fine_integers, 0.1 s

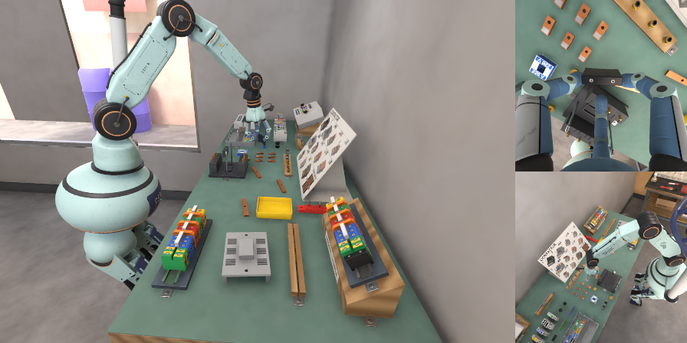R 472 248 963, 14 9 -99, -1 -100 -9, 40, tips 0 -34 146, 27 20 146, -14 8 141. Base. Camera 369 -856 1328, 8 90 -44, 100 -8 1
47207,24793,96284,-30416,312,-2187,3982,0,-3365,14608,2719,2012,14617,-1407,814,14082,0,0,0

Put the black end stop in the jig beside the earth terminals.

45270,19670,96181,-30471,-758,-2035,3286,0,-2665,14508,2419,812,14417,-2207,1214,14482,-12,4,-2
